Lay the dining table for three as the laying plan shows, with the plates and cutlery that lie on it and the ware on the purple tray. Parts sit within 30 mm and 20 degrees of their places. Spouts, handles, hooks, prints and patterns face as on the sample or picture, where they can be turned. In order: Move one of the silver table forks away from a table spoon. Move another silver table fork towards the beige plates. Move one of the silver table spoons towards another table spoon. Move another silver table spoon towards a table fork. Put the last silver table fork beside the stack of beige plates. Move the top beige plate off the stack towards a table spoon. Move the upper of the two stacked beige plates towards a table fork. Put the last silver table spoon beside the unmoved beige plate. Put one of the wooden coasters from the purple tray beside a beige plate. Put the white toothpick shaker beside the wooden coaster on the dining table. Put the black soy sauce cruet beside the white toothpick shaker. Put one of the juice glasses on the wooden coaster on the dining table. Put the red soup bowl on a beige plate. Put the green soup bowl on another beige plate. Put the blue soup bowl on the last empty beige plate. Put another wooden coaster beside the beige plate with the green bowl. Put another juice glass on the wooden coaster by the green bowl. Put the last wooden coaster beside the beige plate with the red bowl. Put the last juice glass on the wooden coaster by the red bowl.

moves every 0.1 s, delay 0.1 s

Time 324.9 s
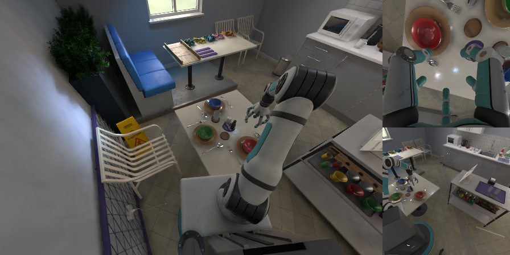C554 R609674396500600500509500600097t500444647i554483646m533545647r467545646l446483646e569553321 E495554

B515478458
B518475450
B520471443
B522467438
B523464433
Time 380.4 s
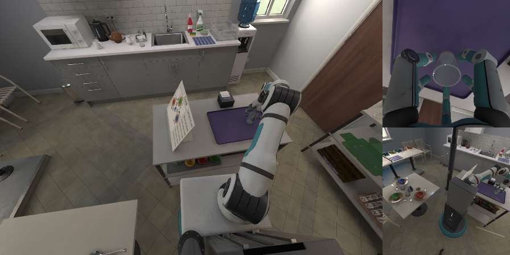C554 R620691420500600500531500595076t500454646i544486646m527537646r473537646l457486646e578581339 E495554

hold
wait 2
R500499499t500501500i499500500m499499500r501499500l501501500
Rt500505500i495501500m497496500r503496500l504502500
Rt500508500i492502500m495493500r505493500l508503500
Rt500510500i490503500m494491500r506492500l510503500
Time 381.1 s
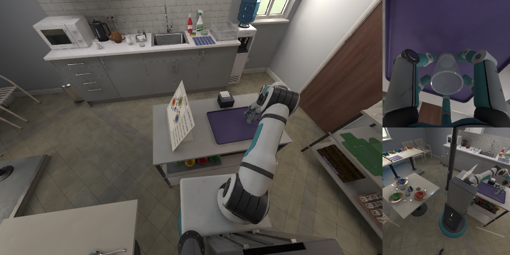C554 R620694420500600500531500595073t500455646i543486646m526536646r474536646l458486646e579583340 E495554

Rt500511500i489504500m494491500r506491500l511503500
Rt500511500i489504500m493491500r507491500l511503500
Rt500511500i495502500m493490500r507491500l511503500
Rt500501499i498501499m499498499r501499499l501500499
Rt500505497i492502497m496493496r504494497l506502497
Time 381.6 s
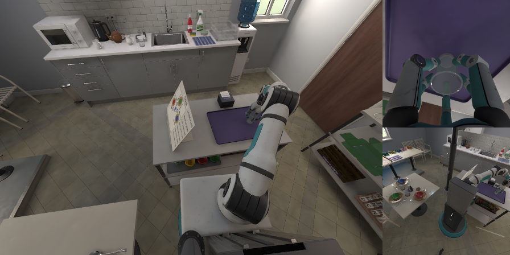C554 R620694420500600500531500595050t500467647i532489647m519527648r481527647l469490647e579583340 E495554

Rt500509495i486504494m492488493r507489494l511504494
R499497499t500512495i484505493m491486493r509487493l514505494
R499488499i485505494
R500476499r509488494
R500464499m492487494
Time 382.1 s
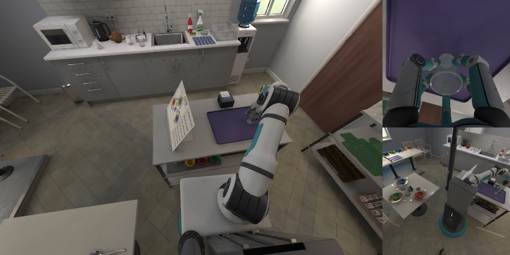C554 R619694420500600500531500595049t500468647i531489646m519526647r481526646l470490646e578582339 E495554

R500456499
R499454499
R499457499
R499465500
R500474499
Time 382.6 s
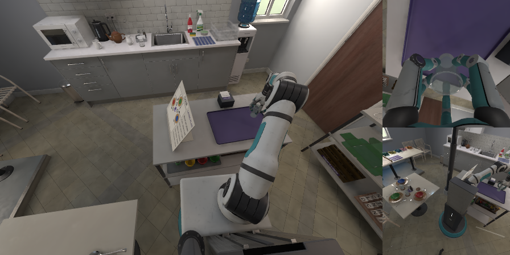C554 R620671420501600500531500595049t500468647i531489647m519526647r481526646l470490646e576572335 E495554

R500486499
hold
hold
hold
hold
B497503501
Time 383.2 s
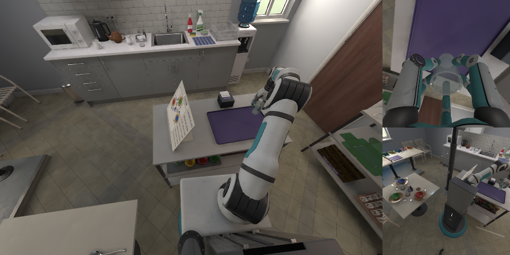C554 R620665420500600500531500595048t500468647i531489647m519526647r481526646l470490646e576570334 E495554

B491507502
B484512504
B477516506
B472521507
Rr508488494l514503494 B467525509
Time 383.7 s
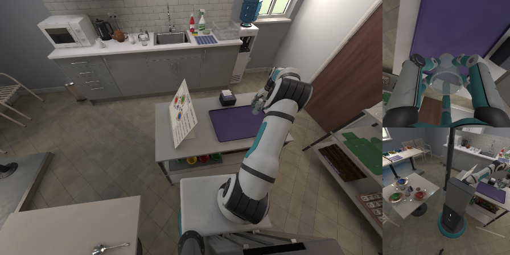C554 R619665419500600500531500595049t500468647i531489647m519526647r481526646l470490646e575569332 E495554

B461528510
B456531511
B453534512
B450537513
B447539514
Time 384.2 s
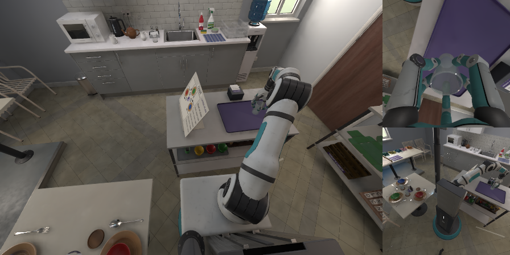C554 R620665420500600500531500595048t500468647i531489647m519526647r481526646l470490646e575569333 E495554

B445540514
B444541515
B443541515
B444541515
B445540514
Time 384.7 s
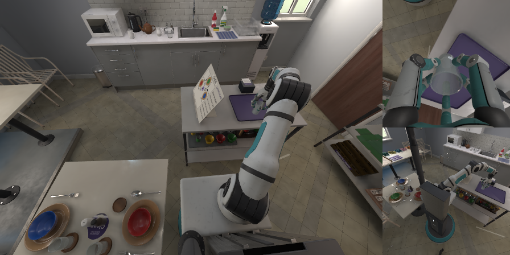C554 R620665420500600500531500595048t500468647i531489647m519526647r481526646l470490646e576570333 E495554

B447539514
B449537513
B453534512
Rm493486493 B457532511
B461529510
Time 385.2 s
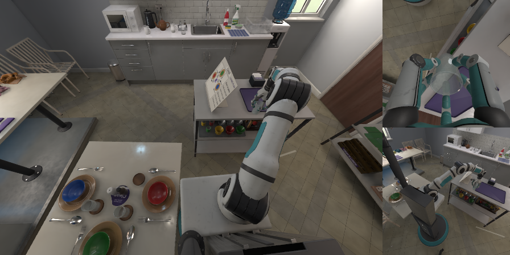C554 R620665420501600500531500595048t500468647i531489647m519526647r481526646l470490646e576570334 E495554

B466525509
B472520508
B478516506
B484512504
B490507502
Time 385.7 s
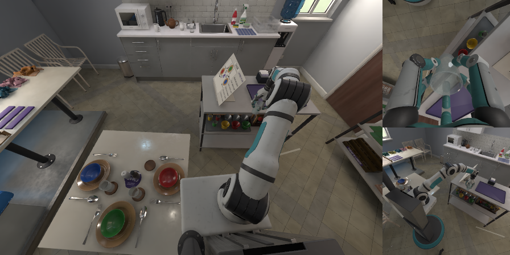C554 R620665421501600500531500595048t500468647i531489647m519526646r481525646l470490646e576570334 E495554

B496503502
B499502505
B497503513
B493505522
B490508531
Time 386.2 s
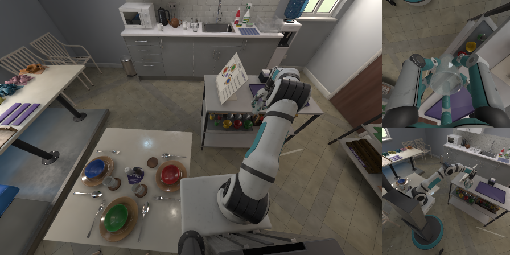C554 R620665420500600500531500595048t500468647i531489647m519526646r481525646l470490646e575570333 E495554

Rm493487494 B488510538
B486512546
B484513554
B482514560
B480516565
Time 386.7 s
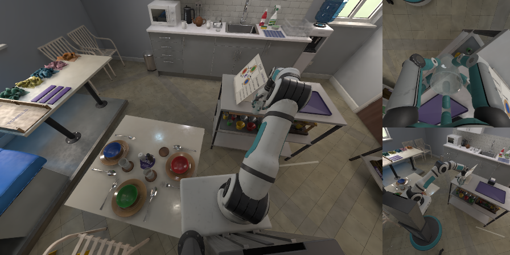C554 R620665420500600500531500595048t500468647i531489647m519526646r481525646l470490646e575570333 E495554

B479517570
B477518575
B476518578
B476519580
B476519581
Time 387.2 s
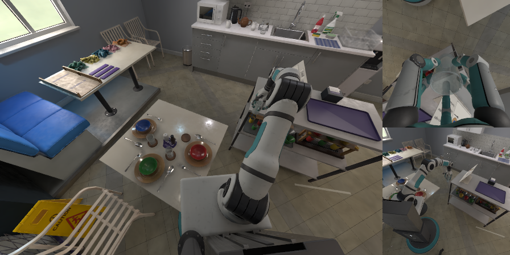C554 R620665420500600500531500595048t500468647i531489647m519526646r481525646l470490646e572570333 E495554

B475519581
B475519580
B476518579
B477518577
B478517573
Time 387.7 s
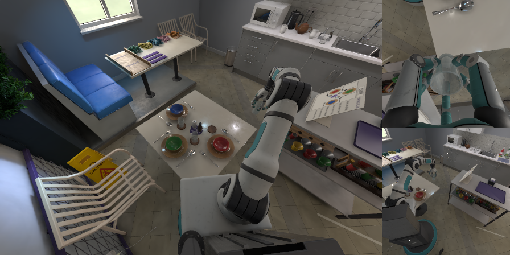C554 R620665420501600500531500595048t500468647i531489647m519526646r481525646l470490646e576570334 E495554

B479516568
B481515562
B483514556
B485512550
B487510543
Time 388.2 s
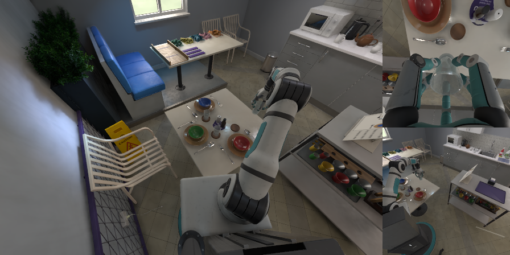C554 R620665420501600500531500595048t500468647i531489647m519526646r481525646l470490646e576570334 E495554

B490509535
B493507526
B495504518
B497502509
hold
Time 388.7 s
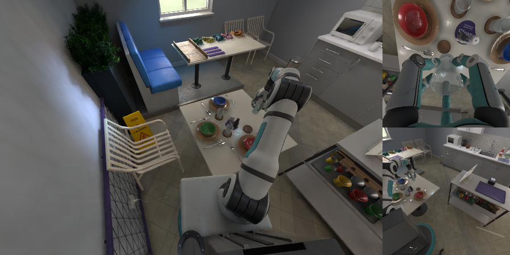C554 R620665420501600500531500595048t500468647i531489647m519526646r481525646l470490646e576570334 E495554

hold
hold
hold
R500500498
R501509498
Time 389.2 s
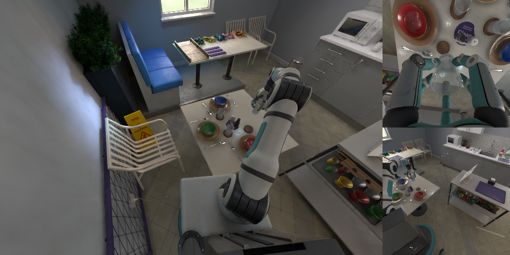C554 R620665420500600500531500595048t500468647i531489647m519526646r481525646l470490646e576570334 E495554

R503521498
R506534498
R508542498
R508546498i485505494m494487495r508489495
R508546498501501500500
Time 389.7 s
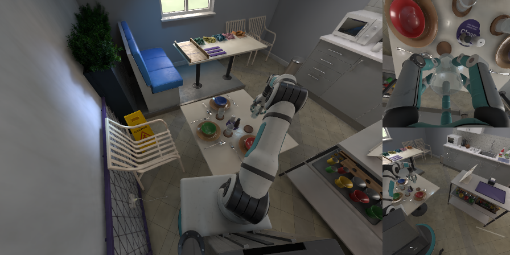C554 R622677420500600500531500595048t500468647i531489647m519526646r481525646l470490646e578577337 E495554

R507545497
R506543497
R504539498
R501536499
R500531499
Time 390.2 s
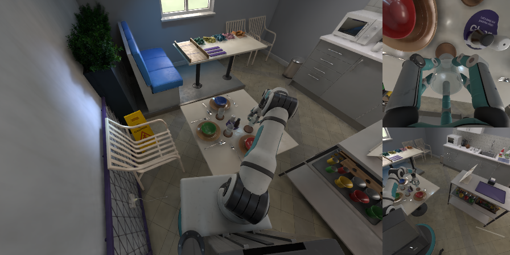C554 R626704419500600500532500595048t500468647i531489647m519526646r482526646l470490646e583591341 E495554

R499526499
R499518499
R499511499
R499504499
R499500499
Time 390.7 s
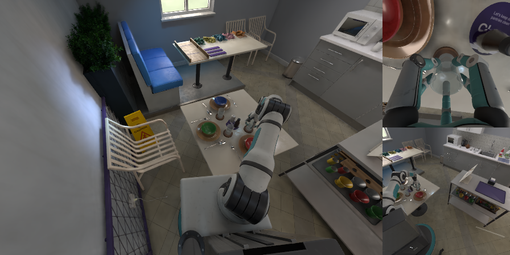C554 R626717419500600500532500595048t500468647i531489647m519526646r482526646l470490646e584601343 E495554

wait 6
Rt500506498i492503498m496494498r504494498l507501498
Rt500501500i499500500m500499500r500499500l501500500
Rt500499500i501500500m501500500r500501500l499500500
Rm501500500
Rt500499499i500500499m500500499r500500499l499500499
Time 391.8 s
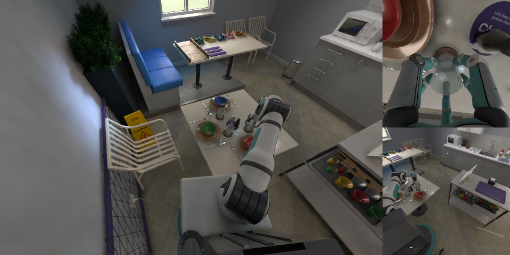C554 R626718419500600500532500595052t500466647i533489647m520527647r481527647l469490647e584601343 E495554

Ri501500499m500501499r499501499
Rt500495500i504499500m503504500r497504500l495498500
Rt500492500i508498500m505507500r494507500l492497500
Rt500491500i509497500m506508500r494508500l490497500
Ri506498500m504505500l493498500
Rm502503500
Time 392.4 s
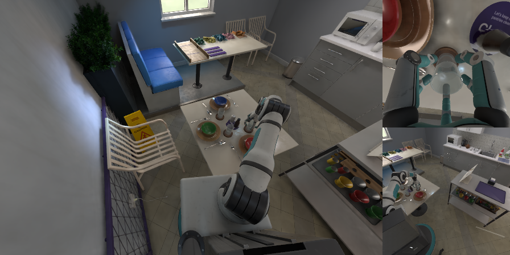C554 R626718419500600500532500595070t500457647i541486647m525535647r475534646l460487646e584601343 E495554

hold
R499492499
R499480499
R499466499
R499455499
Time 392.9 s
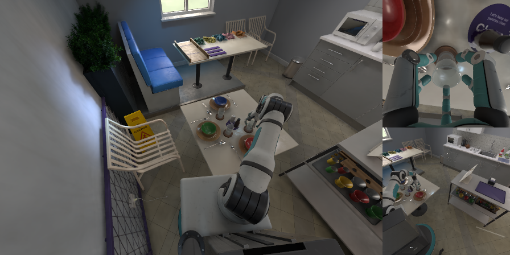C554 R626713419500600500532500595074t500455646i543486647m527536647r474536646l458486646e584598343 E495554

R499448497
R498447495
R497447493
R496447492
R497447492
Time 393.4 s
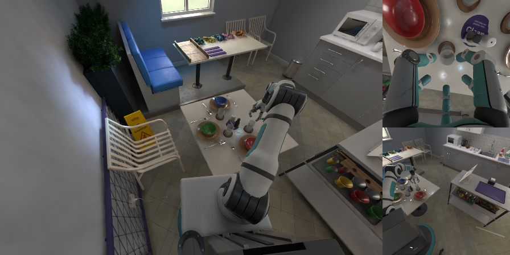C554 R625685417500600501532499595074t500455646i543486647m527536647r474536646l458486646e581579337 E495554

R497447493
R496447492
R495448489
R492453481
R488461470
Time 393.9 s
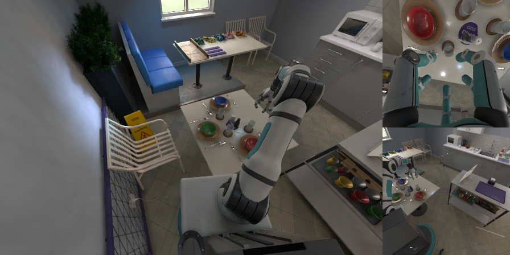C554 R623657412500600501532499595074t500455646i543486647m527536647r474536646l458486646e576563328 E495554

R484473461
R481486454
R480495451
R480498451
R480499451
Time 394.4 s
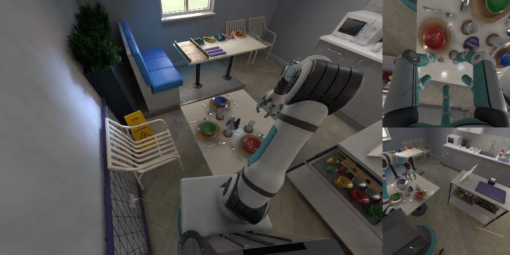C554 R615647392501600501532499595074t500455646i543486647m527536647r474536646l458486646e567545311 E495554

R480499450
R480502451
R480507452
R482517456
R485529463
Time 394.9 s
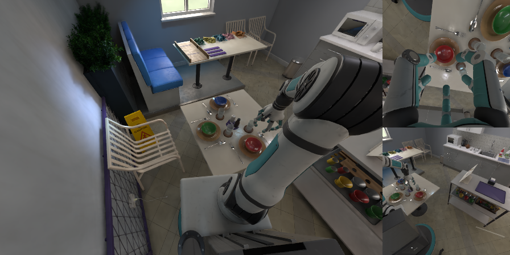C554 R604650364501600501532499595074t500455646i543486647m527536647r474536646l458486646e557534292 E495554

R489539473
R493545482
R496542488
R497532491
R498519494
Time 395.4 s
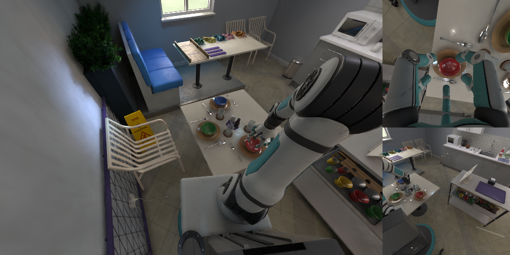C554 R599671352500600500532500595074t500455646i543486647m527536647r474536646l458486646e559534293 E495554

R499507497
hold
R500499499
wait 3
R501500500
hold
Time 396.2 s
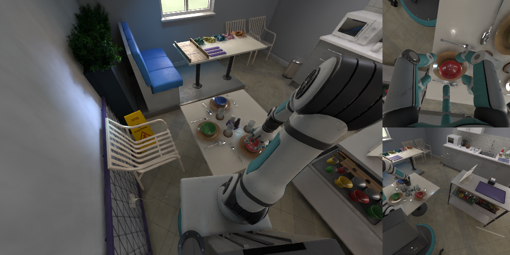C554 R599675351500600500532499595074t500455646i543486647m527536647r474536646l458486646e561535295 E495554

hold
hold
hold
hold
hold
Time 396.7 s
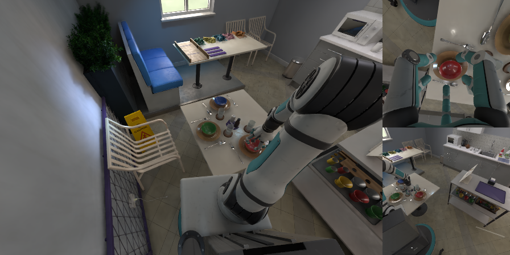C554 R599675351500600500532500595074t500455646i543486647m527536647r474536646l458486646e561536295 E495554

hold
hold
hold
hold
hold
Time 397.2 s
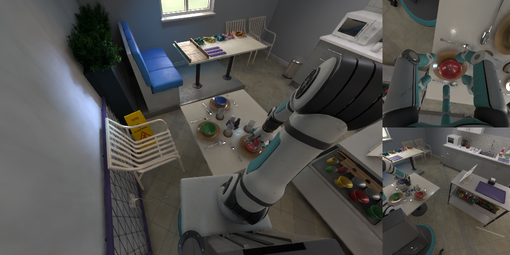C554 R599675351500600500532500595074t500455646i543486647m527536647r474536646l458486646e561536295 E495554

done
